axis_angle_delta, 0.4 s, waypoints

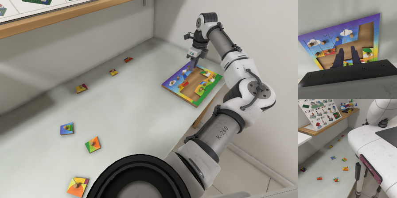R 773 -350 72, 0 -1 -100, 60 -80 1, 23. Base. Camera 245 -14 508, 62 -11 -77, -18 -98 0

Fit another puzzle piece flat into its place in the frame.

position: 0.4 14.9 0.0; rotation: 0.07 0.01 -1.00 7.4
base: 0.0 0.0 0.0
